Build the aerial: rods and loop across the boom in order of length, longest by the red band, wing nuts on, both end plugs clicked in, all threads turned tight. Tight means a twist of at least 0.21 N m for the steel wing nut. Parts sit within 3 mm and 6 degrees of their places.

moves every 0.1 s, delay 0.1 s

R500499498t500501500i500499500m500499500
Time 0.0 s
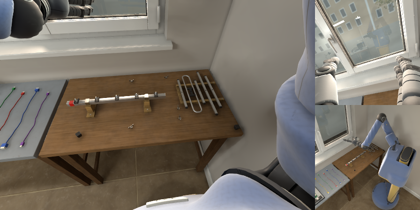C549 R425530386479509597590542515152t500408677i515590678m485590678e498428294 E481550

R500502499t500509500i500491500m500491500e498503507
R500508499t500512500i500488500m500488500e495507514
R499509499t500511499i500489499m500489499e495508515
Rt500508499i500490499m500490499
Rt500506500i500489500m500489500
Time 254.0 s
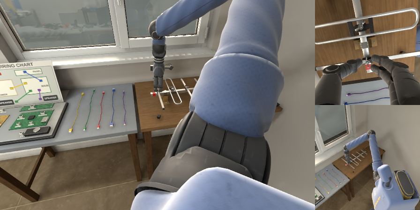C540 R503633452500600500495500400022t500475676i515519678m485519678e575486392 E437540

R500499499t500504500i500497500m500497500
R501500499t500502500i500498500m500499500
R502500499t500509497i500492498m500493498
Rt500503500i500497500m500497500
Rt500503501i500496501m500497501
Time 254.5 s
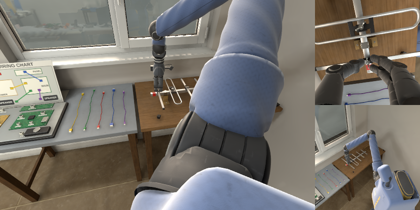C540 R503634452500600500495500400010t500483675i515515677m485515677e575486392 E437540

R500498498t500501502i500497501m500502501
Rt500504500i500495500
Rt500505500i500494500m500502500
Rt500505500i500495500
Rt500502500
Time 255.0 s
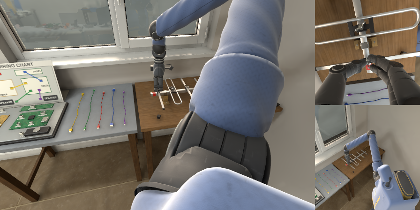C540 R503634452500600500495500400003t500487677i515509678m485517678e575486392 E437540

R500498498500504500500t500509495i500493496m500491497
R500498498500512500500t500517491i500487493m500485494e500506503
R501498498500517500500t500520489i500486492m500484493
R501498498500519500500t500518491i500488494m500487495
R501498498500520500500i500487494
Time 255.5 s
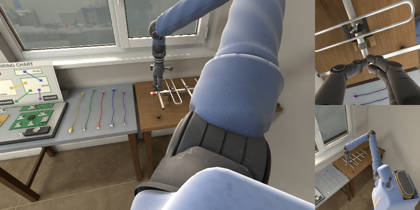C540 R503634452500600500477500403000t500490675i515506677m485513677e576487392 E437540

R501497498500520500500
R500498498500519500500
R500498497500519500500t500519490i500485493m500485494
R500497497500520500500t500522488i500483491m500483492
R500498498500520500500t500525486i500481490m500481491
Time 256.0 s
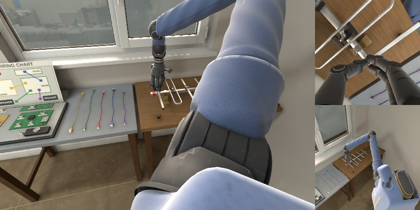C540 R503634451500600500444500417000t500490675i515506677m485513677e579491393 E437540

R501498498500519500500
R500497497500519500500
R500498497500520500500
R500498497500520500500
R500497497500520500500
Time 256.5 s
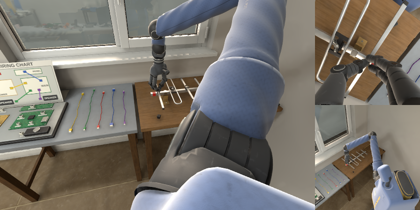C540 R502634451500600500418501442000t500490675i515505677m485513677e582495393 E437540

R500497498500520500500
R500498498500515500500e500505503
R500498498500508500500
Ri500483491m500479490
hold
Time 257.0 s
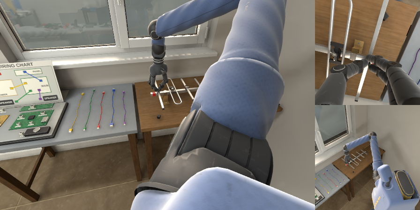C540 R502634451501600500407501464000t500490675i515505677m485514677e583497394 E437540

hold
R501498499500500500500
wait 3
R500498498t500515493i500489495m500486495
Rt500503499i500498499m500497499
R500497498t500499500i500501500m500501500
Rt500498500i500502500m500502500
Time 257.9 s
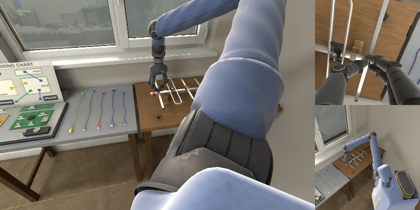C540 R502634451501600500407501463000t500489676i515505677m485515677e583497394 E437540

R500498498500501500500t500497499i500503499m500503499
Rt500494500i500509500m500506500
Rt500490500i500513501m500508500
Rm500505501
Rt500496501m500500501
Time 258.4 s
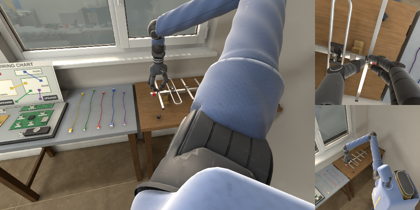C540 R502634451501600500407501464014t500482676i515514677m485521677e583497394 E437540

hold
Ri500501500
Ri500501500
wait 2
R501497496
R502496493
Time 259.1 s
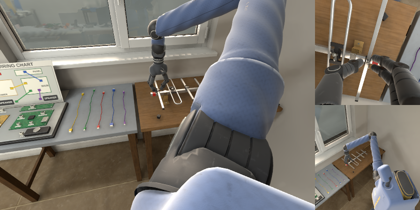C540 R502634451501600500407501464021t500478677i515521678m485522678e583497394 E437540

R503493486501501500500
R503491479501502500500t500496500i500504500m500503500
R502487472503504501500t500494500i500506500m500505500
R501485466505507502500
R500484463508512503500
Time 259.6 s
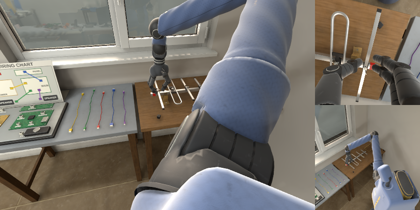C540 R503629441500600504405501469029t500473677i515525678m485525678e587493389 E437540

R496485461509517504500
R492488463509523506500
R489493465509527506500
R487501467509529506500e496504505
R486509469509529506500
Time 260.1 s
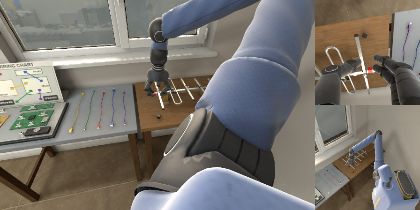C539 R499624423497597523400495508032t500472677i515527678m485526678e595488382 E437540

R489516473509526505500
R492520478508522503500
R495521482508518502500
R499520487508514501500e477531528
R502519489508511500500e483540527
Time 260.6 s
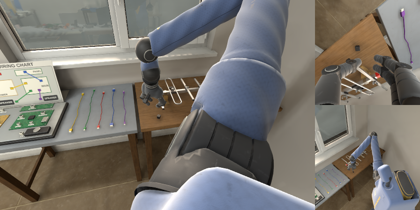C539 R495633412502593537411485544032t500472677i515527678m485526678e585497393 E437540

R505519491507510500500e484541524
R509518493507509499500
R512516495507507499500
R512512497505504499500e492509507
R510505499e495491499
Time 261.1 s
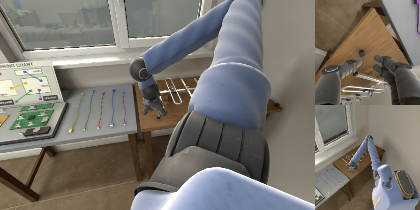C540 R500644408510587548421477557032t500472677i515527678m485526678e576515405 E437540

R507500499e496484496
R503500498e497485496
R501499499e499491497
Re501497498
hold
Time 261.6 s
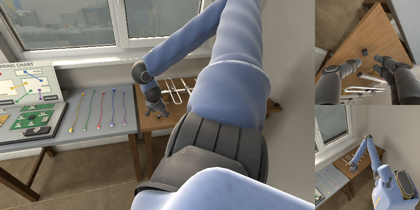C539 R502645409511586549421477557032t500472677i515527678m485526678e573509404 E437540

hold
hold
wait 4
R501504499500502500500e497501501
R502509500500504500500e492501503
R502511500500503500500e491499503
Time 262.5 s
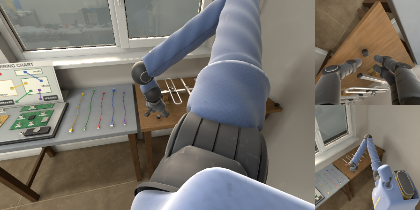C539 R503646409512587549422478559032t500472677i515527678m485526678e572509405 E437540

R502509499500502500500e491497502
R502511501e489494502
R501514504500501500500e488492502
R501511504e494499502
R501507502t500503500i500497500m500497500e503504501
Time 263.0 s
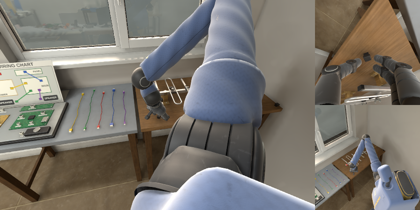C539 R504653411514586548424478561032t500472677i515527678m485526678e564507407 E437540

R500503501t500506498i500496499m500495498e506504500
R500502500t500503500i500497500m500498500
Rt500506498i500496499m500495499
Rt500499501i500500501m500501501
Rt500503500i500497500m500497500
Rt500503501i500496501m500496501
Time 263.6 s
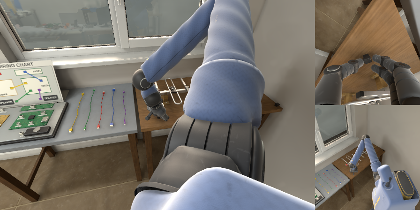C540 R504656412514587548424478561023t500477676i515523678m485522678e564508407 E437540

Rt500504500m500495500
Rt500504500i500495500m500495500
Rt500505500i500494500m500494500
Rt500499500i500499500m500495500
Rt500499500i500500499m500495500
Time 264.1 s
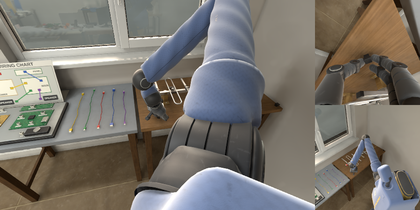C539 R504656412514587548424478561013t500481677i515519679m485515678e564508407 E437540

Rm500494500
Rm500494500
Rt500505498i500495498m500497498
Rt500516494i500487496m500491495
Rt500525488i500480492m500484491
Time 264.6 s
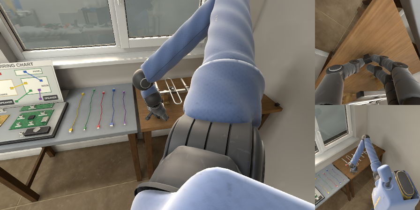C540 R504656412514587548424478561009t500481676i515519678m485507677e564508407 E437540

Rt500526487i500476490m500484491
Ri500473488m500489494
Ri500471488m500494498
Rm500496499
Rt500522489i500472488m500493496
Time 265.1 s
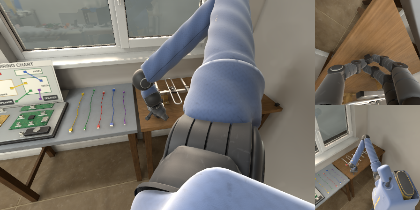C540 R504656412514587548424478561000t500486675i515520679m485497672e564508407 E437540

hold
R497497499
R494496500
R489493504e489490500
R483489507e479479499
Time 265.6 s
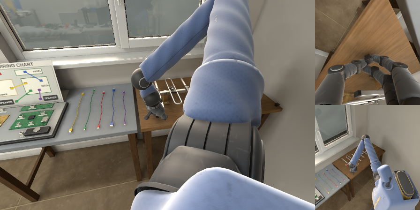C540 R502655412514587548424478561000t500486675i515520679m485497672e563508407 E437540

R478481513e484477496
R477476518500500501500e504491495
R484472522500501502500e522497493
R492471523499501503500e527491488
R498472522499501504500e524480483
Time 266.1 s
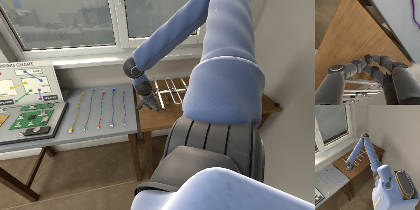C540 R493644422513587548425477562000t500487675i515520679m485497672e559500405 E437540

R505474519499502505500t500521490i500471487e521469477
R511476516499503506500e523467473
R513477515499503506500
R516479514498503507500
R520482512498503508500
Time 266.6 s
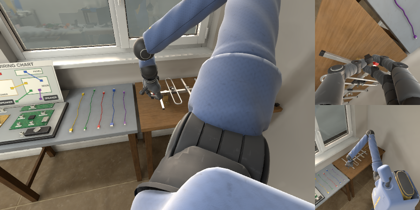C539 R496632432506589545430472566000t500486675i515520679m485497672e572484393 E437540

R522484509498504508500
R521485508498504507500
R522485509497504508500
R528486510496505510500
R534487510496506511500e538493464
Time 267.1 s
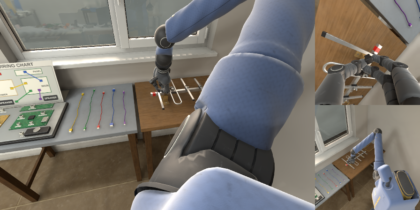C539 R506625437497591541439466572000t500486675i515520679m485497672e590478378 E437540

R537488511495506512500e537495464
R542489513494507514500
R549491515493508515500
R556494516492509516500
R561496518491510517500t500520490i500470486
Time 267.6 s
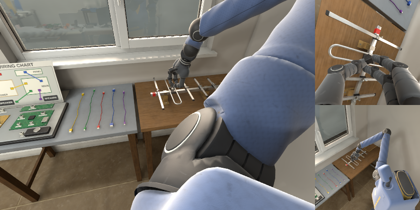C539 R530620446478592532460462583000t500486675i515520679m485497672e611476357 E437540

R562498519490510518500
R563499519489509517500
R562499519489509517500
R562499519488510516500
R561500519487509516500
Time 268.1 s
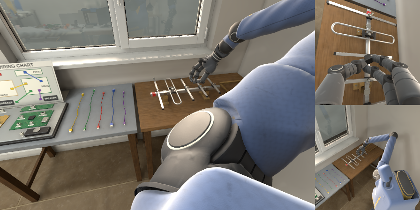C539 R562620456454586520488471595000t500486675i515520679m485497672e630488342 E437540

R561501519487509515500
R561503519486509515500
R560504519486508515500
R558508520485507514500
R557512519484507514500
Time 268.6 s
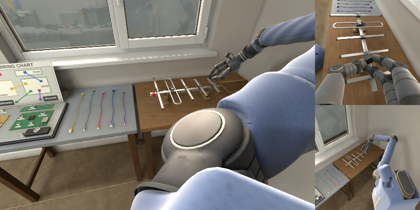C539 R595621466432573508508496600000t500486675i515520678m485497672e638507345 E437540

R551518517485507513500
R544524515486506512500
R534527512488504510500
R523529508491503507500
R513528504493502504500t500520491i500469485
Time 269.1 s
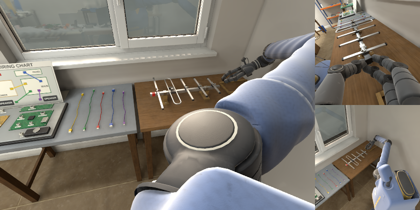C540 R620633474417556499516525596000t500486675i515520678m485497672e633534363 E437540

R504525500495502502500
R498522497497501501500
R496516494
R495510495
R496505495
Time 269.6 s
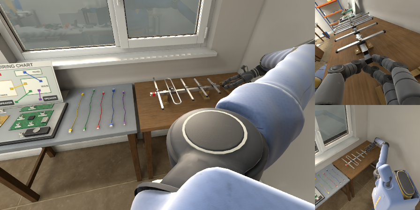C540 R622644473415553497517532593000t500486675i515520678m485497672e630548370 E437540

R497502497
hold
hold
hold
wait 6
R496499499499500501500
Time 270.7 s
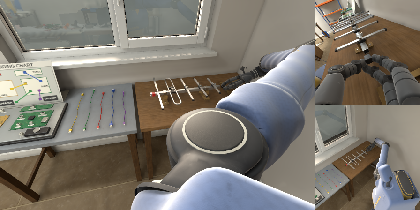C540 R622646473415553497517532593000t500486675i515520678m485497672e630549370 E437540

R493499500499500502500
R492498500498499503500
R494498500
R494498499
R494498498500500501500
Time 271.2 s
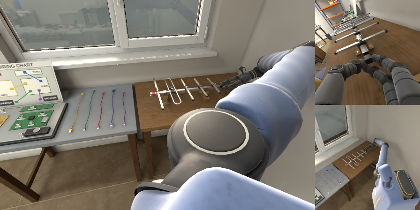C540 R619646473414550495515534593000t500486675i515520678m485497672e629551372 E437540

R495498497
R495499498
R496499498t500519491i500469484
R495498498
R495498498
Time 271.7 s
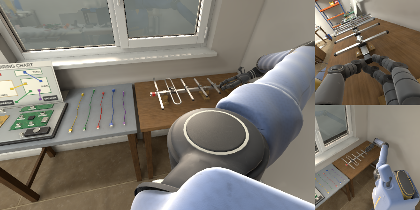C540 R617646473413549495515534593000t500486675i515519678m485497672e629550371 E437540

R495498498
R494498498
R494498498
R496498498
hold
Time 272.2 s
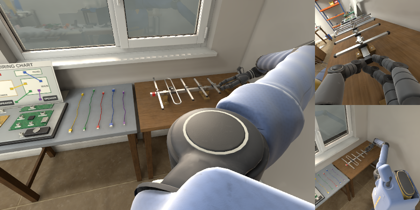C540 R616646473413549495515534593000t500486675i515519678m485496672e630549370 E437540

hold
R496498498
R493498498
R493498498
R493498498
R492498497
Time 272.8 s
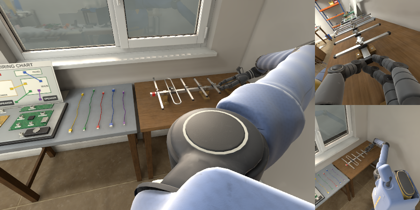C540 R614646472413550495515534593000t500486675i515520678m485496671e630549370 E437540

R490498497
R488498497t500518492i500467484m500493497
R487498497t500523487i500474490
R486498497
R486498497
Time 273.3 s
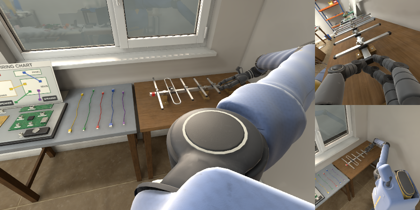C540 R613646472413550496516534593000t500487674i515521678m485497671e631548368 E437540

hold
hold
R491498499
R495498500
R497498500
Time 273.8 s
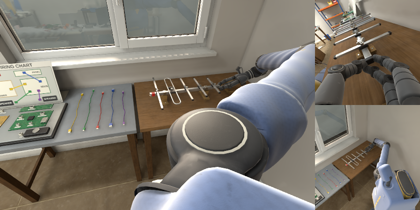C540 R613646472413550496516534593000t500488674i515522678m485497671e631548368 E437540

R497498500
R498498500
hold
hold
R499498501
